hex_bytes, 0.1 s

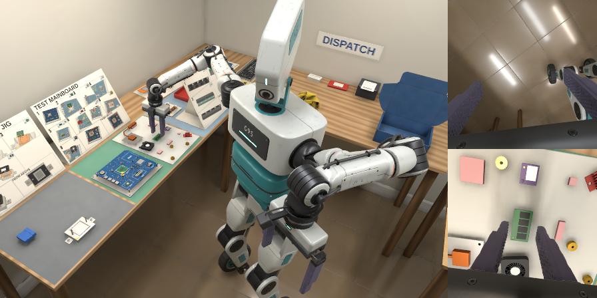R -269 1097 1427, 0 100 0, 89 0 -46, 44. L 181 730 472, 0 100 0, -54 0 84, 128. Base. Camera 1146, 3 64 77, 100 -5 0

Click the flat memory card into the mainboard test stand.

800800800800800800A78800800800800800800000800800800
